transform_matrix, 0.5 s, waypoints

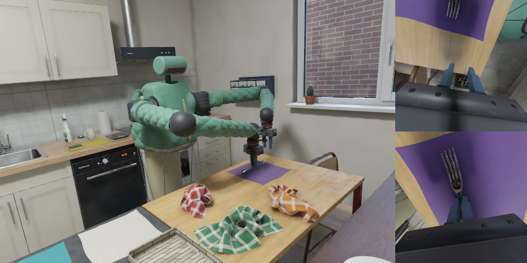R 601 191 158, 0 1 -100, 100 0 0, 6. L 556 384 214, 0 0 -100, -100 0 0, 32. Base. Camera 1498 -898 707, -77 60 -23, 63 78 -8
right matrix: -0.001 1.000 0.002 0.601 1.000 0.001 0.006 0.191 0.006 0.002 -1.000 0.158; gripper: 0.006
left matrix: 0.004 -1.000 0.003 0.556 -1.000 -0.004 0.000 0.384 0.000 -0.003 -1.000 0.214; gripper: 0.032
base: 0.000 0.000 0.000

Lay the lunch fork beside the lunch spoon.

right matrix: -0.001 1.000 0.002 0.601 1.000 0.001 0.006 0.191 0.006 0.002 -1.000 0.154; gripper: 0.004
left matrix: 0.004 -1.000 0.004 0.556 -1.000 -0.004 -0.001 0.384 0.001 -0.004 -1.000 0.214
